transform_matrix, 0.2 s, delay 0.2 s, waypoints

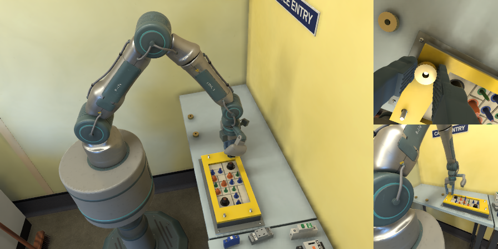R 486 -209 64, 0 0 -100, -15 -99 0, 28. Base. Camera 40 -889 973, 27 69 -67, 89 -45 -11
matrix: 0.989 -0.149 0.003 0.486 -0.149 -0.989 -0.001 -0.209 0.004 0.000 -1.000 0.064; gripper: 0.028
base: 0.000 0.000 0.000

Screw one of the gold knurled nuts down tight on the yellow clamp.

matrix: 0.989 -0.150 -0.001 0.486 -0.150 -0.989 0.005 -0.208 -0.002 -0.005 -1.000 0.062; gripper: 0.038
